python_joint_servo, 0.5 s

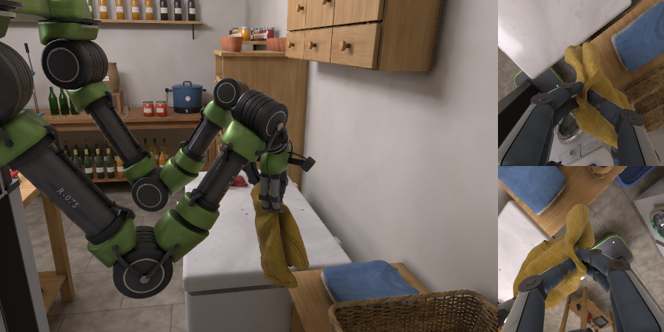R joints -11 25 120 31 -107 155, 545 -69 1146, 5 7 -100, -56 -83 -8, 0, tips 0 -12 144, 12 2 147, -12 5 147. L joints -14 23 125 18 -104 166, 539 65 1149, 7 -5 -100, 77 -63 9, 1, tips 0 14 146, 12 -4 148, -12 -5 147. Torso joints 688. Base. Camera 381 -774 1484, 14 94 -32, 99 -14 1
right.servo_j([-0.196, 0.434, 2.097, 0.543, -1.869, 2.704])
right.gripper.move(0.000)
right.move_thumb(0.000, -0.012, 0.144)
right.move_index(0.012, 0.002, 0.147)
right.move_middle(-0.012, 0.005, 0.147)
left.servo_j([-0.241, 0.397, 2.175, 0.321, -1.819, 2.898])
left.gripper.move(0.001)
left.move_thumb(0.000, 0.014, 0.146)
left.move_index(0.012, -0.004, 0.148)
left.move_middle(-0.012, -0.005, 0.147)
torso.move(0.688)
base.move(0.000, 0.000, 0.000)

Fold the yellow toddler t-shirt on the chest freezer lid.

right.servo_j([-0.193, 0.434, 2.096, 0.545, -1.868, 2.703])
right.move_thumb(0.000, 0.016, 0.129)
right.move_index(0.012, -0.021, 0.133)
right.move_middle(-0.012, -0.017, 0.135)
left.servo_j([-0.244, 0.399, 2.173, 0.318, -1.819, 2.900])
left.gripper.move(0.000)
left.move_thumb(0.000, -0.017, 0.128)
left.move_index(0.012, 0.021, 0.133)
left.move_middle(-0.012, 0.018, 0.134)
base.move(-0.009, 0.125, -0.002)
